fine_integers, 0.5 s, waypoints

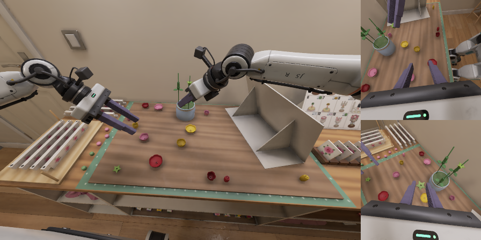R 569 56 223, 38 52 -77, 80 -60 -1, 35. L 433 231 196, 15 -63 -76, -97 -23 0, 52. Base. Camera 152 12 520, 71 11 -69, 15 -99 0
56862,5636,22314,-24097,-11994,-8699,3484,43301,23143,19642,20452,-16152,7494,5199,0,0,0

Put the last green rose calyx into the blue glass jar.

67562,4375,26800,-25438,-10062,-9294,3079,34513,31064,8853,20461,-16158,7402,5199,-11,3,0
